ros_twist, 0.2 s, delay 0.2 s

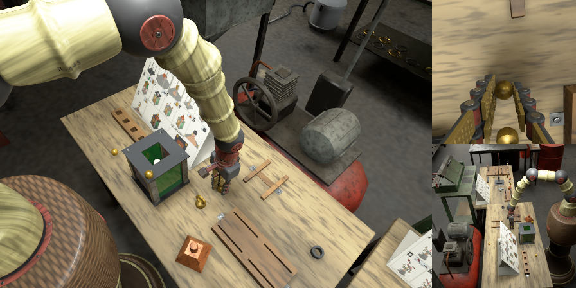R 540 -198 26, -1 0 -100, -27 -96 0, 23. Camera 139 -424 863, 51 34 -79, 61 -79 6

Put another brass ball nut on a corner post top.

twist: {linear: {x: -0.022, y: 0.041, z: 0.189}, angular: {x: 0.00, y: -0.01, z: 0.58}}
gripper: {position: 0.018}
